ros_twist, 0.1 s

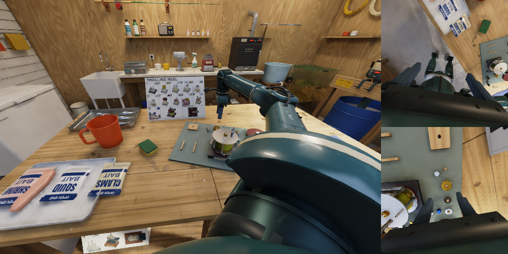R 404 -653 131, -1 2 -100, 62 -79 -2, 56. L 352 19 512, 0 0 -100, 0 -100 0, 110. Base. Head -47 35. Camera 89 -65 492, 55 -60 -57, -74 -68 0

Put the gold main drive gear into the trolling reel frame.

right_twist: {linear: {x: 0.005, y: -0.005, z: -0.185}, angular: {x: 0.00, y: 0.00, z: 0.00}}
right_gripper: {position: 0.056}
left_twist: {linear: {x: 0.000, y: 0.000, z: 0.000}, angular: {x: 0.00, y: 0.00, z: 0.00}}
left_gripper: {position: 0.110}
cmd_vel: {linear: {x: 0.000, y: 0.000}, angular: {z: 0.00}}
head: {pan: 0.00, tilt: 0.00}
